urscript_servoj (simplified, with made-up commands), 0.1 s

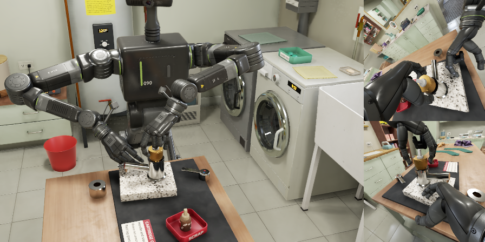R joints 63 77 -87 134 -143 24 -90, 364 -146 58, -3 67 -74, 100 9 4, 59, tips 15 10 124, 24 83 125, 6 84 125, -10 40 66, -21 39 60. L joints 109 16 -106 92 97 -39 8, 476 -93 149, 6 -3 -100, -37 93 -5, 61, tips 16 -9 125, 24 -84 126, 6 -85 126, -10 -40 65, -22 -40 58. Torso joints 274. Base. Camera 1572 -306 850, -85 24 -47, 27 96 0
right: servoj([1.1078, 1.3498, -1.5257, 2.3418, -2.4910, 0.4216, -1.5781])
right: rq_move(99)
right: set_thumb([0.015, 0.010, 0.124])
right: set_index([0.024, 0.083, 0.125])
right: set_middle([0.006, 0.084, 0.125])
right: set_ring([-0.010, 0.040, 0.066])
right: set_little([-0.021, 0.039, 0.060])
left: servoj([1.9021, 0.2761, -1.8499, 1.6099, 1.6997, -0.6793, 0.1442])
left: rq_move(93)
left: set_thumb([0.016, -0.009, 0.125])
left: set_index([0.024, -0.084, 0.126])
left: set_middle([0.006, -0.085, 0.126])
left: set_ring([-0.010, -0.040, 0.065])
left: set_little([-0.022, -0.040, 0.058])
set_torso([0.274])
set_base([0.000, 0.000, 0.0000])

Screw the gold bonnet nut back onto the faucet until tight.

right: servoj([1.1106, 1.3278, -1.5431, 2.3197, -2.4584, 0.4416, -1.5915])
right: rq_move(85)
right: set_middle([-0.001, 0.095, 0.128])
right: set_ring([-0.010, 0.040, 0.065])
right: set_little([-0.021, 0.039, 0.059])
left: servoj([1.9598, 0.2510, -1.9074, 1.6943, 1.4009, -0.7032, 0.7241])
left: set_thumb([0.015, -0.009, 0.125])
left: set_index([0.024, -0.085, 0.126])
left: set_middle([0.005, -0.085, 0.125])
left: set_ring([-0.010, -0.040, 0.066])
set_base([0.000, 0.000, 0.0002])
